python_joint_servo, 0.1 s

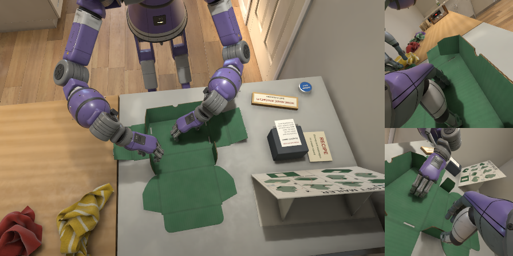R joints 74 34 -43 81 78 -73 -52, 570 -132 107, 13 -1 -99, 21 98 1, 30, tips 15 25 124, 21 69 125, 4 70 125, -12 69 122. L joints 55 20 -37 91 62 -79 -49, 464 23 16, 1 -1 -100, -7 100 -1, 75, tips 16 0 124, 21 -91 125, 5 -90 124, -12 -92 122. Torso joints 445. Base. Camera 963 -50 1030, -45 9 -89, 21 98 -1
right.servo_j([1.293, 0.595, -0.747, 1.417, 1.362, -1.279, -0.910])
right.gripper.move(0.030)
right.move_thumb(0.015, 0.025, 0.124)
right.move_index(0.021, 0.069, 0.125)
right.move_middle(0.004, 0.070, 0.125)
right.move_ring(-0.012, 0.069, 0.122)
left.servo_j([0.954, 0.353, -0.644, 1.592, 1.083, -1.377, -0.862])
left.gripper.move(0.075)
left.move_thumb(0.016, 0.000, 0.124)
left.move_index(0.021, -0.091, 0.125)
left.move_middle(0.005, -0.090, 0.124)
left.move_ring(-0.012, -0.092, 0.122)
torso.move(0.445)
base.move(0.000, 0.000, 0.000)

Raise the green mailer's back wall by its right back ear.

right.servo_j([1.367, 0.522, -0.764, 1.231, 1.414, -1.333, -1.127])
left.servo_j([0.941, 0.348, -0.653, 1.556, 1.073, -1.356, -0.887])
left.gripper.move(0.073)
left.move_thumb(0.015, -0.004, 0.125)
left.move_middle(0.004, -0.091, 0.126)
torso.move(0.444)
